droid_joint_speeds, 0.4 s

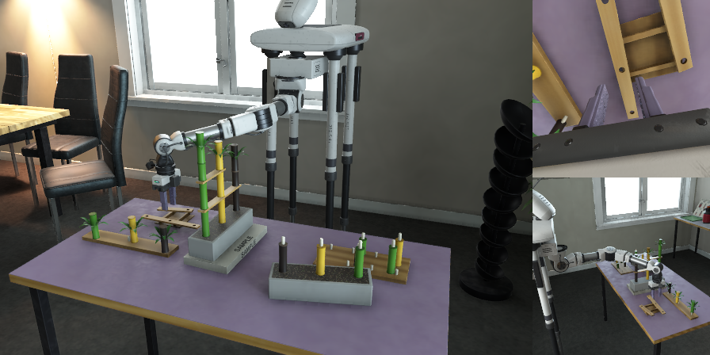R joints -11 91 102 57 82 80 41, 874 -195 92, 0 0 -100, -100 -6 0, 40. Torso joints 683. Base. Camera 2079 818 761, -83 -43 -35, -45 89 -1

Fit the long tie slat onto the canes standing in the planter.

[0.05, -0.15, 0.07, -0.09, 0.07, -0.14, 0.02, 0.64, 0.000, 0.000, 0.000, 0.000]
